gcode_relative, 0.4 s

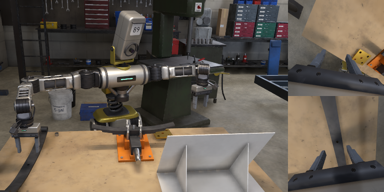R 354 -567 82, -1 0 -100, -34 -94 0, 66. L 390 330 181, 0 0 -100, 5 -100 0, 64. Base. Camera 1520 -584 720, -85 42 -33, 43 90 3

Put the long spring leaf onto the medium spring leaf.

T1 G91 G1 X-1.1 Y-5.1 Z-19.1 A-0.3 B-0.4 C-1.3 S66.3
